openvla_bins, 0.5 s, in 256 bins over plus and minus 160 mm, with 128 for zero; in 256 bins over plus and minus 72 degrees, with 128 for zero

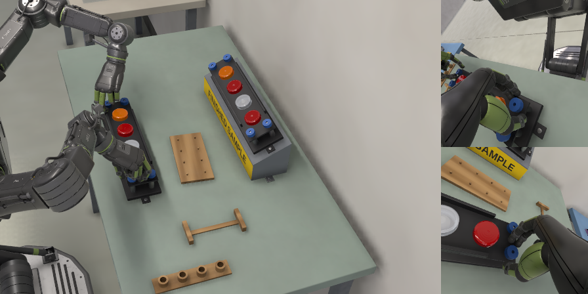R -247 79 1606, -5 72 70, 100 1 6, 34, tips 15 22 124, 24 71 126, 6 71 125, -10 41 63, -22 39 57. L -358 -139 1829, -5 72 70, 31 -65 69, 33, tips 15 -22 124, 24 -71 125, 6 -71 125, -10 -40 64, -22 -40 57. Base. Camera 1261, 5 -72 -70

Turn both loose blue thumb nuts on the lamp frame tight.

128 128 128 131 65 67 90 128 128 128 127 127 128 128 128 128 128 127 129 129 128 129 129 128 127 133 71 72 89 128 128 128 128 128 128 128 128 128 128 128 128 128 128 128 128 128 128
